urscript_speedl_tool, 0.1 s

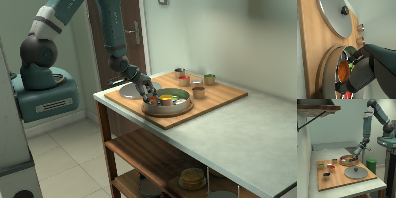R -38 547 1323, 39 91 -16, 38 0 93, 38, tips 15 11 124, 15 82 126, 6 45 63. Camera 606, -4 38 92, 99 10 0

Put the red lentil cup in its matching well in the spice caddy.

speedl(in_tool([-0.048, 0.005, -0.091, -0.07, 0.13, 0.28]), a=5)
rq_move(130)
set_thumb([-0.002, -0.026, 0.000])
set_index([0.000, 0.029, 0.000])
set_middle([0.000, -0.005, 0.035])
